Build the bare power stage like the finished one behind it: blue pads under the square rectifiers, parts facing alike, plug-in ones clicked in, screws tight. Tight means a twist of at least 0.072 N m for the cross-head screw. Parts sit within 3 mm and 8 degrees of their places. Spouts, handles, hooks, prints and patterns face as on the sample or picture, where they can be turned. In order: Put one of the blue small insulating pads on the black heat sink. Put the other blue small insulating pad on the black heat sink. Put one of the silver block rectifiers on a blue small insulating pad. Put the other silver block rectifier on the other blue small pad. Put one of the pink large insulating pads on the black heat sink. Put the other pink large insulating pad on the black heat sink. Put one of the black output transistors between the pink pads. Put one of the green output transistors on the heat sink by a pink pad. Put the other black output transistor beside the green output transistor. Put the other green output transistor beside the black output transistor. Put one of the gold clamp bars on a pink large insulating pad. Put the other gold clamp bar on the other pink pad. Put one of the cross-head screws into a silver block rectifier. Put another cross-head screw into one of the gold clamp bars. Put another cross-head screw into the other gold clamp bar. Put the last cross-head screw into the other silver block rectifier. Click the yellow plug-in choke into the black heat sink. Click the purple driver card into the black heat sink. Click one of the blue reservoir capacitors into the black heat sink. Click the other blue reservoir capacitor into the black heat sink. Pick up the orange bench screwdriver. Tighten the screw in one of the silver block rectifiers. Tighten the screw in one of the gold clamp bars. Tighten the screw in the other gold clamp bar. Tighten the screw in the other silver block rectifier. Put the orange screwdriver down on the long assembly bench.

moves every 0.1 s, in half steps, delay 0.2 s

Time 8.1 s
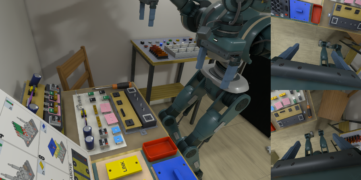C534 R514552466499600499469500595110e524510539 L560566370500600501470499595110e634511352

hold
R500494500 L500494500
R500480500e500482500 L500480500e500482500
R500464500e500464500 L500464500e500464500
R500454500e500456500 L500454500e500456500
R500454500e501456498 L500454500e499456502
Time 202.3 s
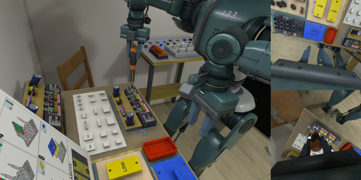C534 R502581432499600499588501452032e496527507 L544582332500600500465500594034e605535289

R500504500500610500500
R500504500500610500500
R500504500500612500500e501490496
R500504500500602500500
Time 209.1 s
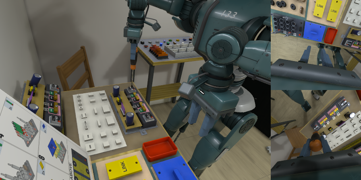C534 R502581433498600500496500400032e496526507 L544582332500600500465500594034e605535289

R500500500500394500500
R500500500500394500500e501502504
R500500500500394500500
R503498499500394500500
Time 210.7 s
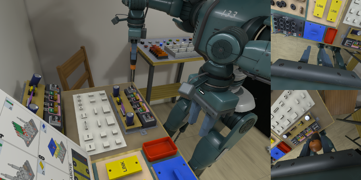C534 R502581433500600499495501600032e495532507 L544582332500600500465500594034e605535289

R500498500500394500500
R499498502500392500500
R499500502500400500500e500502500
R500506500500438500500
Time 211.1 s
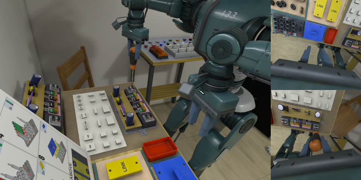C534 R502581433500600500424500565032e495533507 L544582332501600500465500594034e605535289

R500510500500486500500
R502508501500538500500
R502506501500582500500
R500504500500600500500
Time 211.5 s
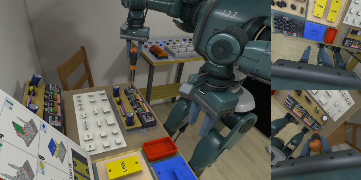C534 R502581433499600500403499524032e495534507 L544582332500600500465500594034e605535289

R500504500501602498500e501492503
R500504500500604500500
R502504501500604500500
R500504500500602500500
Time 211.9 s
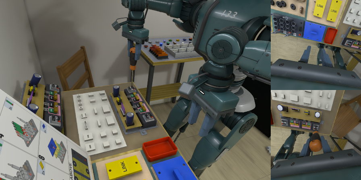C534 R502581433500600500439500579032e495533507 L544582332500600500465500594034e605535289

R500504500500604500500
R500504500500604500500e501494503
R500504500500604500500
R500504500500604500500
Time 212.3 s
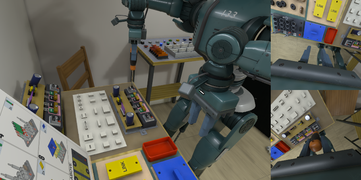C534 R502581433500600500511500599032e495533507 L544583332500600500465500594034e605535289

R500504500500604500500
R499504502500604500500e503490505
R499504502500602500500
R500504500500604500500
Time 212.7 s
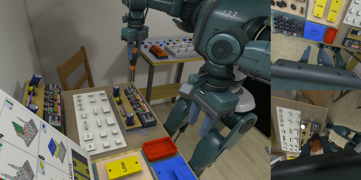C534 R502581432499600499578501563032e495532507 L544582332500600500465500594034e605535289

R500504500500604500500
R500504500500606500500
R499504502500604500500e501494503
R499504502500604500500
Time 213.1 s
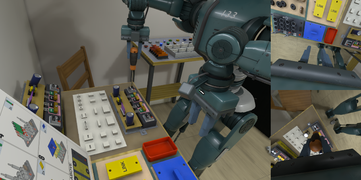C534 R502582432499600499600501492032e496530507 L544582332500600500465500594034e605535289

R499504502500604500500
R500504500500604500500
R500504500502604501500e499492497
R500504500502604501500
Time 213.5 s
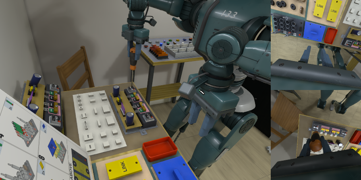C534 R502582433499600499565500424032e496529508 L544582332500600500465500594034e605535289

R499504502500596500500
R499504502500560500500
hold
hold
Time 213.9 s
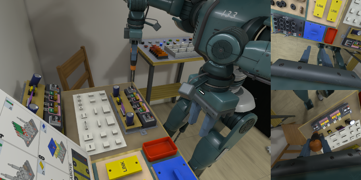C534 R502582433498600500496500400032e496528507 L544583332500600500465500594034e605535289

hold
R499504502500548500500e502492501
R501504503500592500500
R501504503502608501500
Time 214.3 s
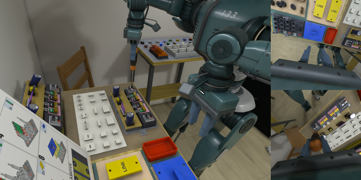C534 R502582433498600500487500401032e496528507 L544582332500600500465500594034e605535289

R500504500502604501500
R499504502500568500500
hold
hold
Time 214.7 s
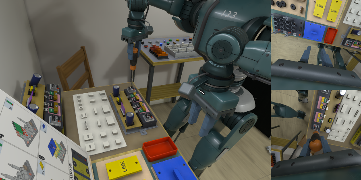C534 R502582433499600500426499432032e496526507 L544582332500600500465500594034e605535289

hold
R500502500502492501500
R500500500502480501500
R500492500500476500500
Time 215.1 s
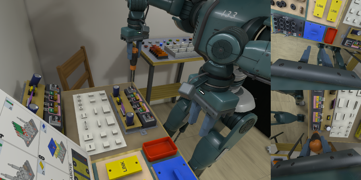C534 R502582433499600500420499440032e496526507 L544582332500600500465500594034e605535289

R500482500500478500500
R502478492500474500500e499484491
R506480481500468500500
R512488468500466500500
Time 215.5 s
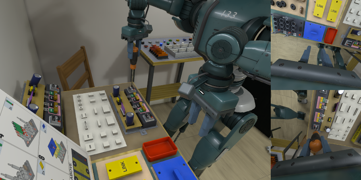C534 R502580433498600500431499428032e496526507 L544582332501600500465500594034e605535289

R518496457500466500500
R520500452500466500500
R517500453500466500500
R513502464500468500500
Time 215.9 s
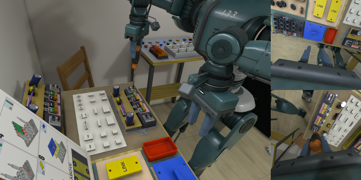C534 R504577426498600500451499413032e494523500 L544582332501600500465500594034e605535289

R510504476498462499500
R504502489498436499500
R501500496500408500500e499506497
R500500500500396500500
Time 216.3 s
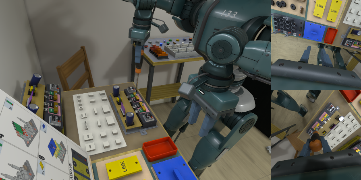C534 R507578418498600500476500403032e491524491 L544582332500600500465500594034e605535289

R500500500500394500500
R500500500500394500500
R500500500500394500500
R500500500500394500500e499504502
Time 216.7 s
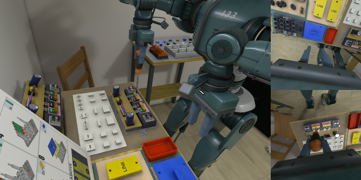C534 R507578418498600499549500413032e490526491 L544582332500600500465500594034e605535289

R500500500500394500500
R500500500500394500500
R500500500500392500500
R500500500500394500500
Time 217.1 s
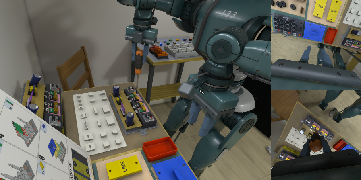C534 R507578418499600499597501475032e490528491 L544582332500600500465500594034e605535289

R502500501500392500500
R502500501500394500500e500504500
R502500501500394500500
R500498500500392500500
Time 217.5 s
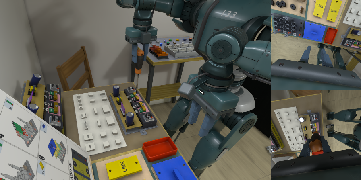C534 R507578418499600499585501553032e490531491 L544582332500600500465500594034e605535289

R500500500501392498500
R500500500502392501500
R500500500500392500500e499502496
R500500500500392500500
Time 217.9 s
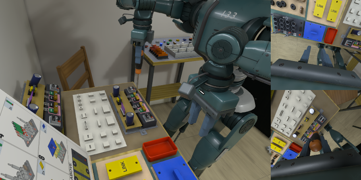C534 R507578418500600499520501598032e490533490 L544582332500600500465500594034e605535289

R499500502500392500500
R500500500500392500500
R500500500500394500500
R500500500500394500500
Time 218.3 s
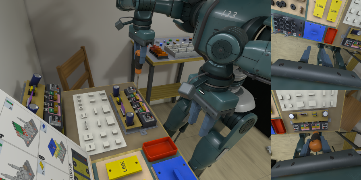C534 R507578418500600500442500581032e489534489 L544582332500600500465500594034e605535289

R500500500500402500500e500500500
R500500500500438500500 Le500498500
hold
hold
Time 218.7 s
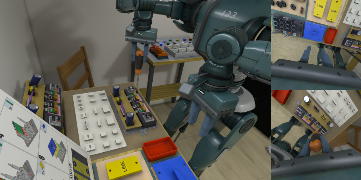C534 R507578418500600500401500516032e489536489 L544583332500600500465500594034e605536289

R499500502500500500500
R500498500
hold
R500500500
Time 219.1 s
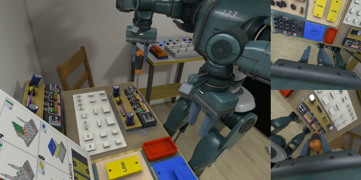C534 R507578418499600500400499507032e489535489 L544583332501600500465500594034e605535289

R500502500
R498506499
R498510499
R500512500
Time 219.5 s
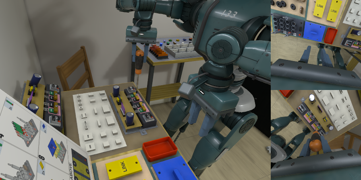C534 R507578418499600500400499507032e489535489 L544582332500600500465500594034e605535289

R500510500500524500500
R500506500500568500500
R500506500500598500500
R500506500500606500500
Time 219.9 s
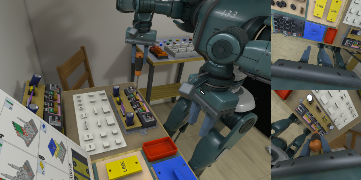C534 R507580418499600500402499521032e489536489 L544582332500600500465500594034e605535289

R500506500500610500500
R500506500500610500500
R500506500500608500500
R500508500500610500500
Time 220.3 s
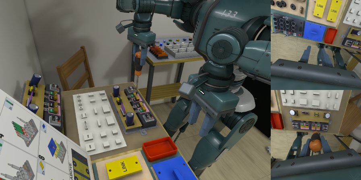C534 R507580418500600500446500584032e489536489 L544582332500600500465500594034e605535289

R500506500500608500500
R500504500500610500500
R500504500500610500500e501488503
R500504500500610500500
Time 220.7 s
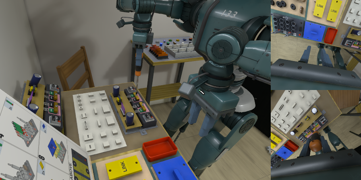C534 R507580418500600499525501597032e489535490 L544582332500600500465500594034e605535289

R500504500500608500500
R500504500500610500500
R498504499500610500500
R500504500500608500500
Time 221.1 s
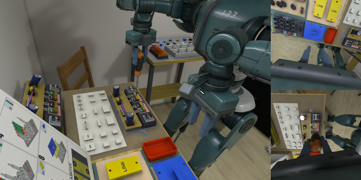C534 R507580418499600499588501547032e490533490 L544582332500600500465500594034e605535289

R500504500500610500500e501490503
R500504500500608500500 Le500498500
R498504499500608500500
R500504500500608500500
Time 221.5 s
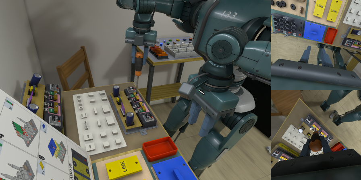C534 R507580418499600499595501467032e490532490 L544583332500600500465500594034e605535289

R500504500500608500500
R500504500500608500500
R500504500500608500500
R500504500500608500500
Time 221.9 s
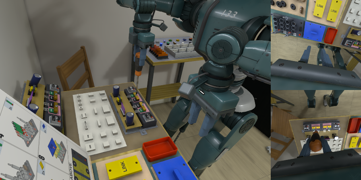C534 R507580418498600499540500408032e490530490 L544583332500600500465500594034e605535289

R500504500500584500500
R500504500500540500500
hold
hold
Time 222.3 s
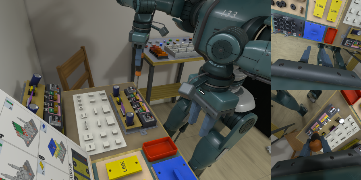C534 R507580418498600500475499403032e490529490 L544582332500600500465500594034e605535289

R498500499500494500500
R498496499502482501500
R498494499502446501500
R498496499499412502500e501500498
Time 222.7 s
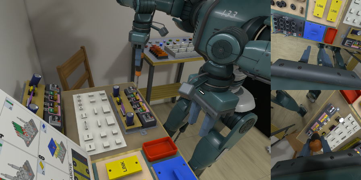C534 R507580418499600500477500403032e490529490 L544583332500600500465500594034e605535289

R501500498499396502500
R501500498500394500500
R501500498500394500500
R500500500500394500500
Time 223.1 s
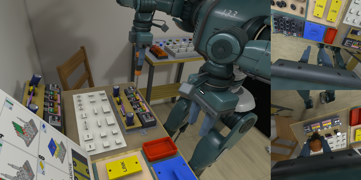C534 R507580417498600500541501409032e490529490 L544582332500600500465500594034e605535289

R500500500498394499500e501506503
R500500500498392499500
R500500500500392500500
R500500500500392500500
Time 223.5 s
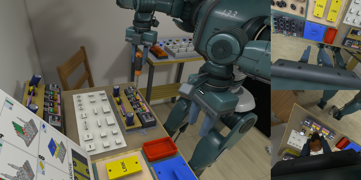C534 R507580417499600499594501466032e490531490 L544583332501600500465500594034e605535289

R501500498500394500500
R500500500500394500500
R500500500500394500500e499504502
R500500500500394500500
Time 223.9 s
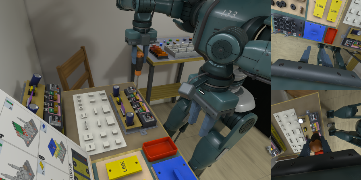C534 R507580417499600499589501545032e489534490 L544582332500600500465500594034e605535289

R502498501500394500500
R502498501500394500500
R500500500500394500500
R500500500501394498500e499504496
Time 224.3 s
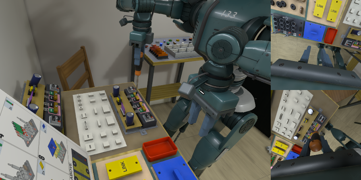C534 R507579417500600499529501596032e489535490 L544582332500600500465500594034e605535289

R500500500500394500500
R499500502500392500500
R499500502502392501500
R500500500502392501500e497502495
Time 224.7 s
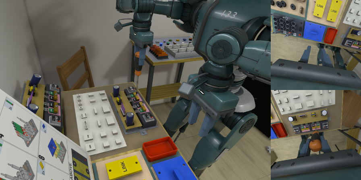C534 R507580417500600500451500587032e489536489 L544582332500600500465500594034e605535289

R500500500500396500500
R500500500500402500500
R500504500500438500500
R500508500500484500500
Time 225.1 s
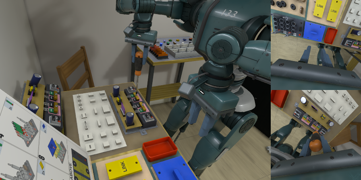C534 R507580418499600501403499525032e489538488 L544582332501600500465500594034e605535289

R499508502500542500500
R499508502500588500500e499494504
R500504500500606500500
R500504500500610500500
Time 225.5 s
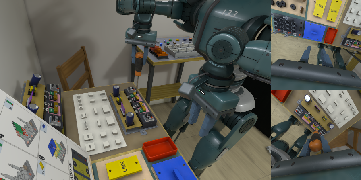C534 R507580418499600501404499529032e489539488 L544582332500600500465500594034e605535289

R500504500500610500500
R500506500500610500500
R500506500500610500500
R500504500500610500500e501494504
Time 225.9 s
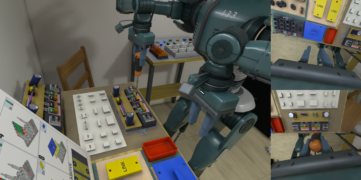C534 R507580417500600500456500590032e489537489 L544582332500600500465500594034e605535289

R500506500500610500500
R500506500500610500500
R500506500498610499500
R500506500498610499500e502492507
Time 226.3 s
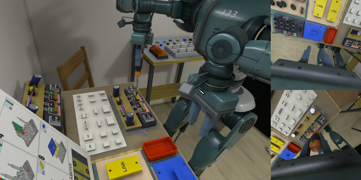C534 R507580417500600500535500594032e489536489 L544582332500600500465500594034e605535289

R501504498500610500500
R499504497500610500500
R498504499498610499500
R498506499497612501500
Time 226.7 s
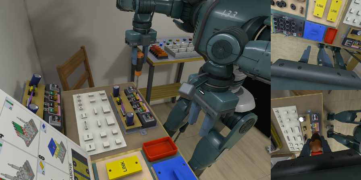C534 R507580417499600499592501539032e489534490 L544583332500600500465500594034e605535289

R501506498499610502500
R499504497499610502500e500492500
R498504499499610502500
R498504499497610501500
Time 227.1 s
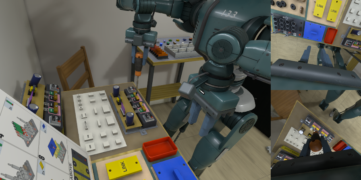C534 R507580417499600499591501458032e489533490 L544582332500600500465500594034e605535289

R498504499499610502500e500490500
R498504499499610502500
R498504499499608502500
R497504501499600502500
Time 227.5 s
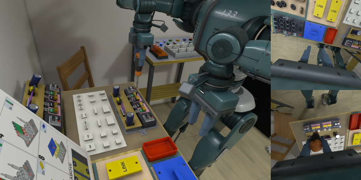C534 R507580417498600500532500405032e490531490 L544582332500600500465500594034e605535289

R497500501499560502500
R498496499499508502500
R498494499499454502500
R498496499499414502500e501498503
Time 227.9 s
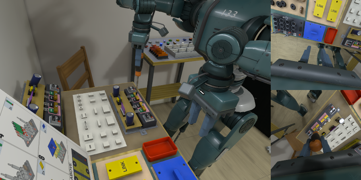C534 R507580417499600500477500403032e490530490 L544583332501600500465500594034e605535289

R500500500500396500500
R501500498500392500500
R501500498500394500500
R501500498500394500500
